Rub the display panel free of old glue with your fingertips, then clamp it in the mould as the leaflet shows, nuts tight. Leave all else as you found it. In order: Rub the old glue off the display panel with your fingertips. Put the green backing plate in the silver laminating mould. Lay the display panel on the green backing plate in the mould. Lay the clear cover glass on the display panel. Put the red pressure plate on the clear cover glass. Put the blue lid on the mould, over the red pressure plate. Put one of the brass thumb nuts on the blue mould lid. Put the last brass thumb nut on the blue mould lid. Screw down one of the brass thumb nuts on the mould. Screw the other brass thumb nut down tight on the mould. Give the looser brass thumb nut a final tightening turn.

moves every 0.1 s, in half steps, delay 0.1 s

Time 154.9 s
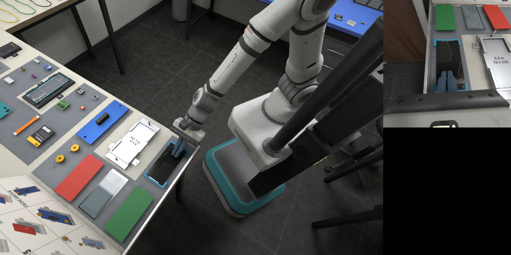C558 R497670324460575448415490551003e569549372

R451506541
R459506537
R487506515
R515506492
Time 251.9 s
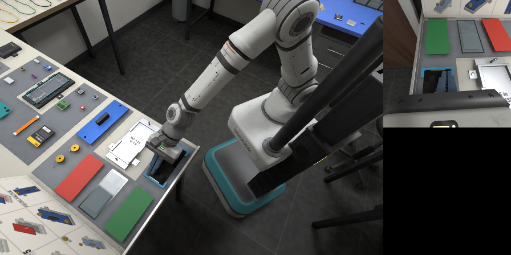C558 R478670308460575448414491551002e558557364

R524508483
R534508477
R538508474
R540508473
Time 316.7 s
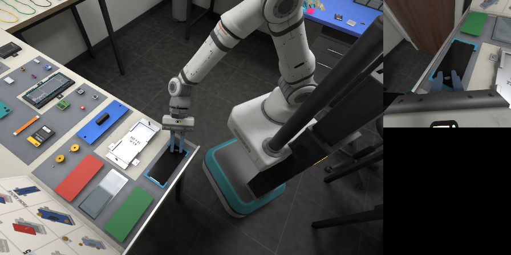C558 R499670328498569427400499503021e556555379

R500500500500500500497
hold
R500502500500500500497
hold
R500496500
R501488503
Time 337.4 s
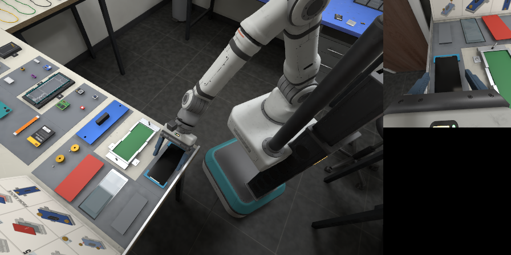C558 R491666315463569438415500552085e565551371

R498524499
R498520499
R500510500
hold
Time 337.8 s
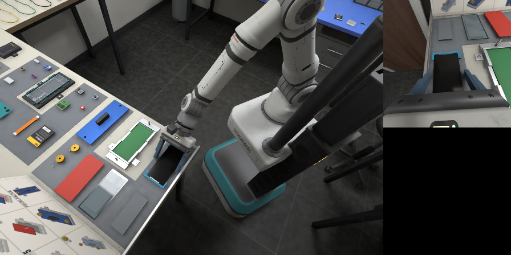C558 R490671315463570439414500551084e562553369

hold
hold
R500500500500500500496
hold
R500500500500500500496
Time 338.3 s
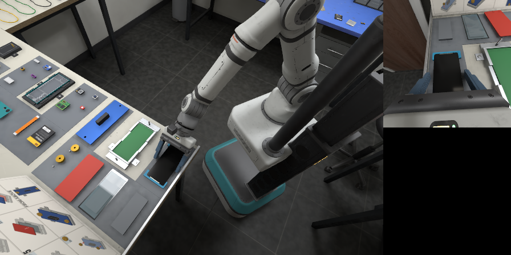C558 R490671315463570439414500551081e562553369

R500500500500500500496
hold
R500500500500500500496
R500500500500500500496
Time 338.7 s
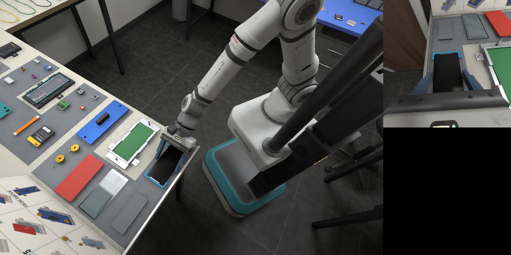C558 R490671315463570439414500551076e562553369

hold
R500500500500500500496
hold
R499496502500500500496
R497474501500500500505
R490450505
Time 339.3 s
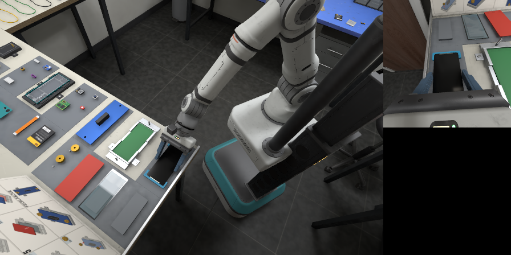C558 R490670315463570439414500551072e562553369

R466446521
R442460538
R421480550
R418492554
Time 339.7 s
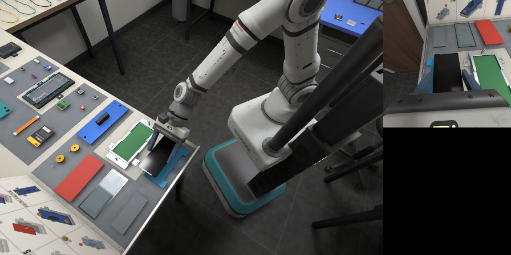C558 R482661320463570439414500551072e565551373

R415498555500502500500
R415500555
R420506552499502502500
R431514545
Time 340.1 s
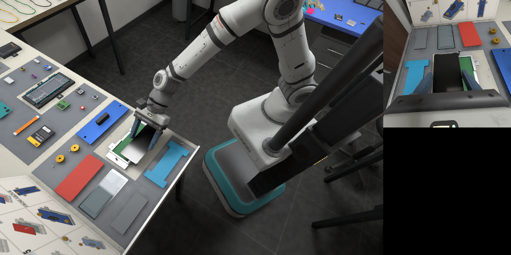C558 R465661331463570439414500552072e556556378

R455526528
R482532511
R497524501
hold
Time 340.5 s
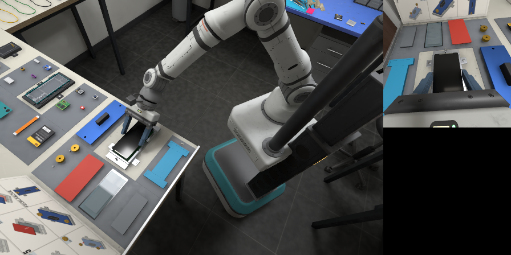C558 R458666336462570439415500552072e548562380

hold
hold
R503504499
R503508499500498500500
R503510499
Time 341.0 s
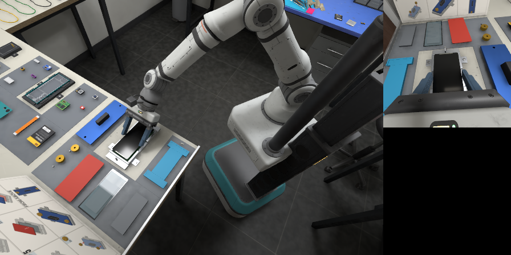C558 R458667336462570439415499552072e547562380

R500510500
R500510500
R500508500
R501506498
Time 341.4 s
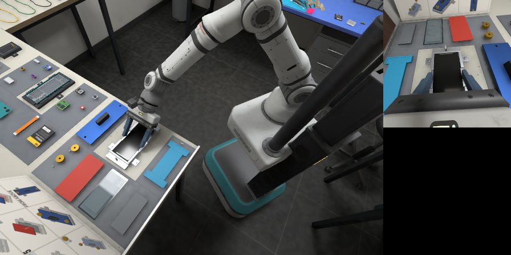C558 R458669336463570439414499551072e546563380

R499502496
R498504493
R498506493
R499504496
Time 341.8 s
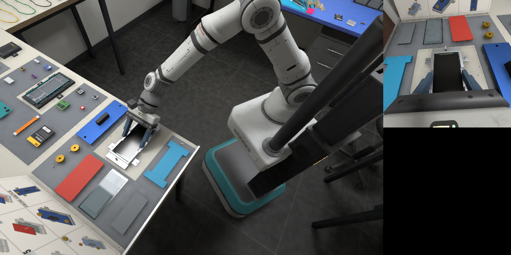C558 R457670335463569439414499551072e546564380

R499504496499500497500
hold
hold
R500500500500500500500
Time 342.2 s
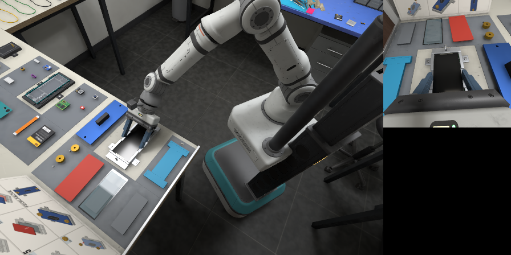C558 R457670335463570439414499551072e546564380

hold
hold
hold
R500500500500500500516
hold
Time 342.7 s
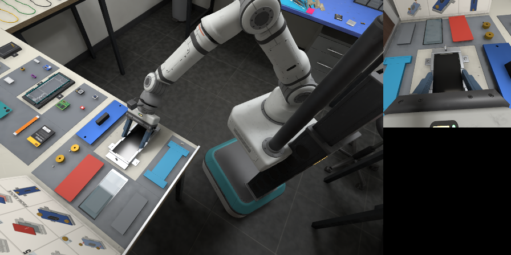C558 R457670335462570439414499551072e546564380

hold
hold
R498498499
R498476493499500497500
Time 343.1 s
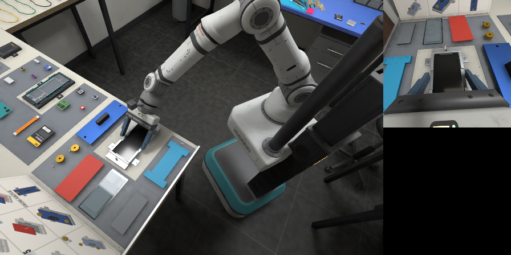C558 R457670335462570439414499551088e546564380

R495448484
R485446453
R472468418499500502500
R463492392497500501500
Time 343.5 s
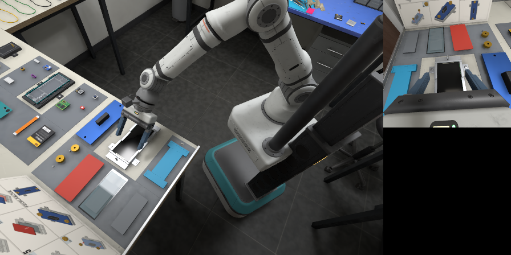C558 R456661329463570438414500551088e548562378

R460498387
R462498389497500503500
R462498389497500503500
R462500389
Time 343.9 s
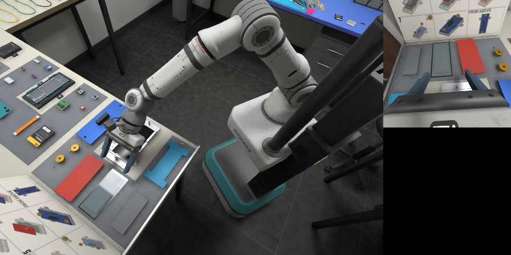C558 R448661306463568437414500551088e544568368

R463502392497502501500
R473518420
R485532455497500501500
R494530486
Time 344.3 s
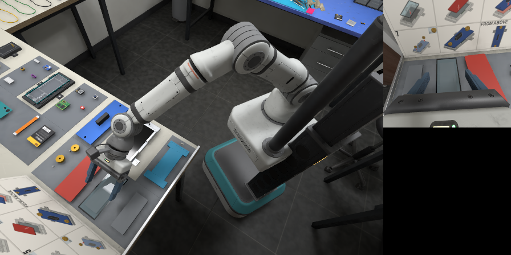C558 R442663288462568437415500552088e539577357

hold
hold
hold
hold
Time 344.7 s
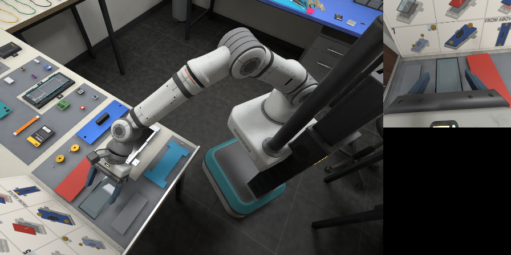C558 R441666286462567436414500551088e538580356

hold
R501510504500502500496
R502522507
R503528505
R499522502
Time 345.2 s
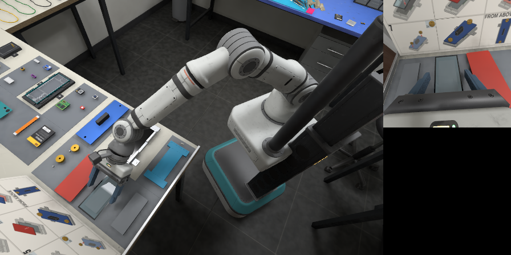C558 R441669287461567437415500552084e537581356

R500512500
hold
hold
hold
hold
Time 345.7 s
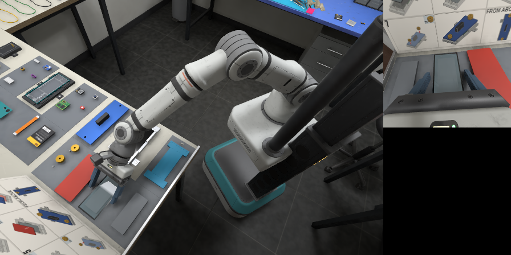C558 R441671287461567437415500552084e536582356

hold
R500500500500500500496
hold
R500500500500500500496
R500500500500500500496
hold
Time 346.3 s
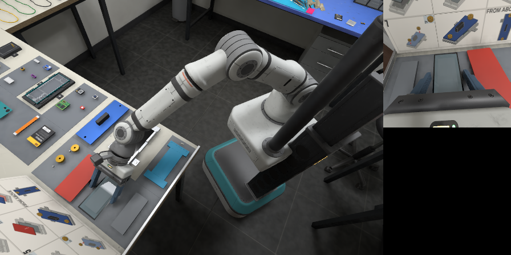C558 R441671287461567437415500552077e536582356

R500500500500500500496
hold
R500498500500500500496
hold
R500498500500500500496
R501484503500500500505
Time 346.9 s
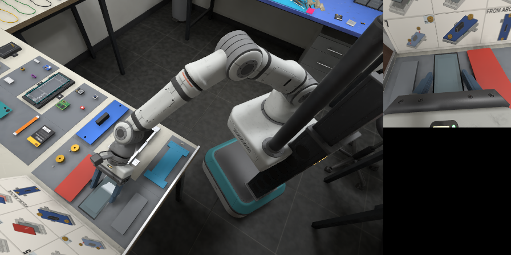C558 R441671287461567437415500552072e536582356

R503458505
R509444524
R520450555
R528470582
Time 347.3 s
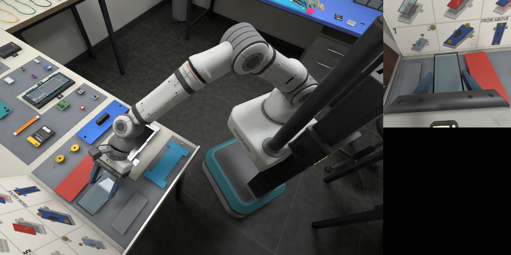C558 R443663290461567437415500552072e539578357

R532486596
R536498598500498500500
R536502598
R536500599
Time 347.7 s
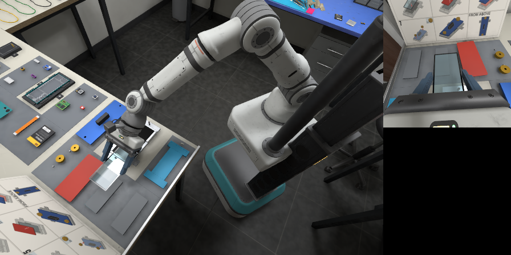C558 R449661310461567436415500552072e544568367

R536500599
R534504597
R532510592
R524520569
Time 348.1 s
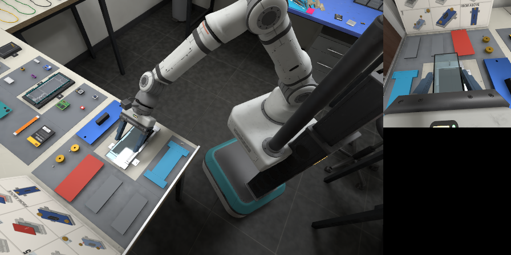C558 R456661330461566436414500552072e548562377

R514532536
R503534509
R500520500
hold
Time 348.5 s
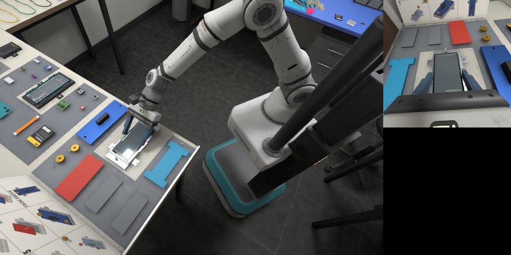C558 R458667336461567436414500552072e547562381

hold
hold
R498504499
R498506499
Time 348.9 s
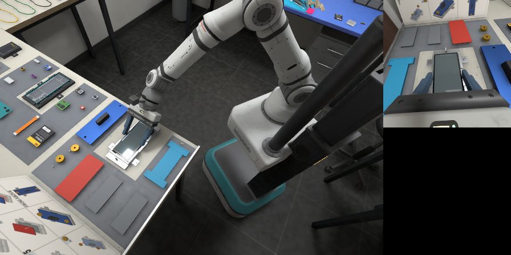C558 R458667337461567436414500552072e547562381

R499510497501502498500
R499510497
R500508500500500500500
R500504500
